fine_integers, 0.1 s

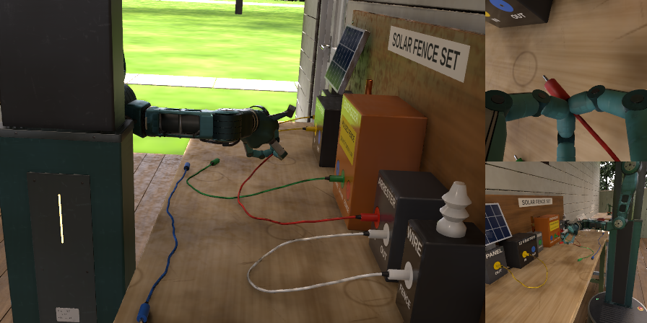R 199 -418 77, 56 -45 -70, -67 25 -70, 1, tips 0 -6 133, 10 6 137, -8 5 137. Base. Camera -1057 -337 469, 95 0 -32, 2 -100 5
19945,-41780,7745,-14185,22696,-10650,128,0,-583,13300,981,567,13676,-837,483,13722,0,0,0

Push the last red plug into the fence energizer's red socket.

17409,-43406,8342,-12403,24153,-11156,0,0,102,12811,-619,-333,12276,865,-518,12216,-4,0,1
